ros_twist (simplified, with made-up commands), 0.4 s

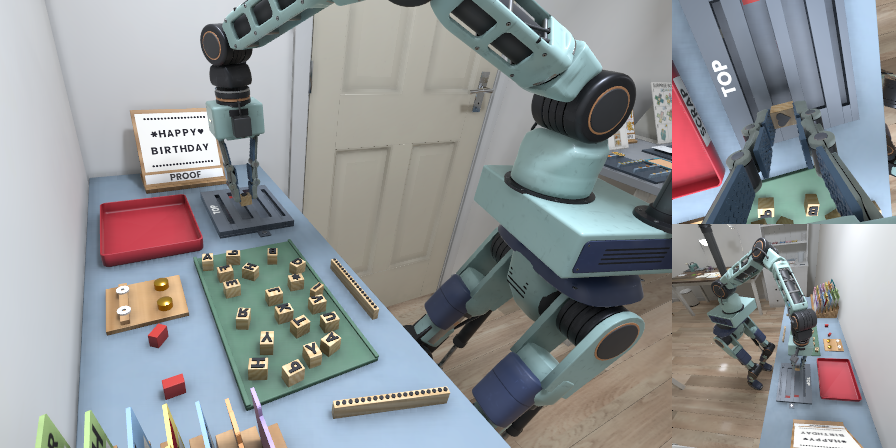R 566 -215 79, -8 -1 -100, -95 -29 8, 23. Base. Camera 546 547 427, -21 -85 -48, -98 19 9

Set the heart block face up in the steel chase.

twist: {linear: {x: -0.002, y: -0.001, z: -0.015}, angular: {x: -0.01, y: 0.01, z: -0.01}}
gripper: {position: 0.013}
cmd_vel: {linear: {x: 0.000, y: 0.000}, angular: {z: 0.000}}
